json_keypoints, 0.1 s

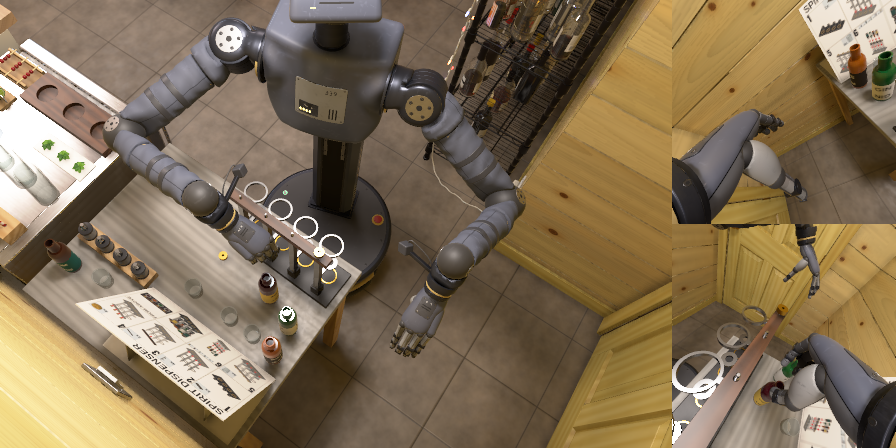R 447 -31 256, -13 9 -99, 30 95 5, 23, tips 15 21 124, 16 73 126, 6 43 74, -10 40 66, -21 39 59. L 520 340 242, 0 0 -100, -97 26 0, 96, tips 15 12 123, 21 -106 124, 4 -106 125, -13 -107 122, -28 -104 102. Base. Camera 885 224 1463, -41 -8 -91, -29 96 4
{"right": {"points": [462.3, -41.9, 374.1, 440.6, -51.0, 254.5, 453.5, -10.4, 256.7], "thumb": [15.3, 20.6, 124.5], "index": [15.6, 73.2, 125.8], "middle": [6.5, 43.2, 73.7], "ring": [-9.6, 40.4, 65.8], "little": [-21.0, 38.9, 59.3]}, "left": {"points": [520.2, 340.4, 361.8, 464.3, 355.5, 241.7, 576.4, 325.3, 241.8], "thumb": [15.0, 12.0, 123.1], "index": [21.1, -105.7, 124.2], "middle": [4.0, -106.2, 125.3], "ring": [-12.6, -106.9, 121.5], "little": [-28.2, -104.4, 102.2]}, "base": [0.0, 0.0, 0.000]}

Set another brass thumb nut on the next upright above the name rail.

{"right": {"points": [459.4, -78.6, 338.4, 436.3, -88.3, 219.1, 449.9, -47.4, 220.9], "thumb": [15.2, 20.4, 124.4], "index": [15.7, 73.9, 125.8], "middle": [6.5, 43.2, 73.8], "ring": [-9.7, 40.5, 65.1], "little": [-21.6, 38.9, 59.3]}, "left": {"points": [520.3, 340.1, 361.8, 464.4, 355.3, 241.8, 576.4, 325.2, 241.9]}, "base": [0.1, 0.0, -0.001]}
